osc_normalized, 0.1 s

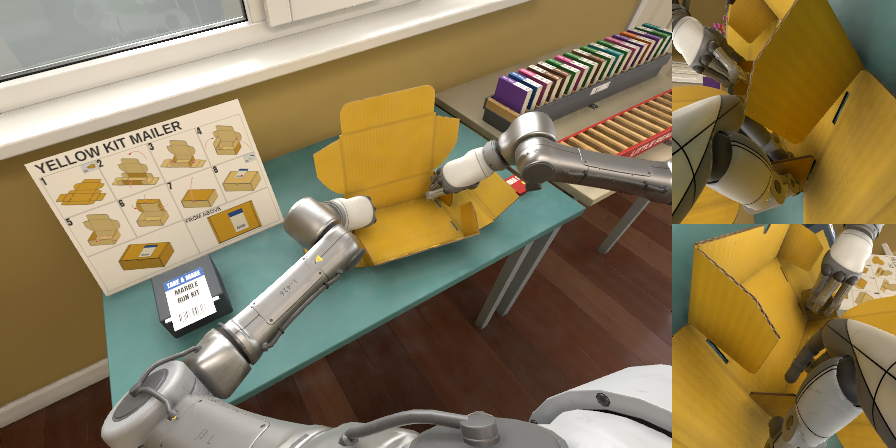R 636 -125 40, 47 -2 -88, 4 100 0, 24, tips 15 23 122, 17 79 123, 7 47 80, -11 44 71. L 654 111 33, 68 -3 -73, 4 100 -1, 0, tips 17 -41 134, 25 -53 135, 9 -54 135, -11 -55 131. Base. Camera 120 288 649, 64 -17 -75, -33 -94 -7

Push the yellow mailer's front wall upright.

[-0.003, 0.000, 0.004, 0.000, 0.000, 0.000, 0.53, 0.000, 0.000, 0.000, 0.000, 0.000, 0.000, 0.000, 0.000, 0.000, 0.000, 0.000, 0.000, 0.000, 0.000, 0.000, 0.000, 0.000, 0.000, 1.00, 0.000, 0.000, 0.000, 0.000, 0.000, 0.000, 0.000, 0.000, 0.000, 0.000, 0.000, 0.000, 0.000, 0.000, 0.000]
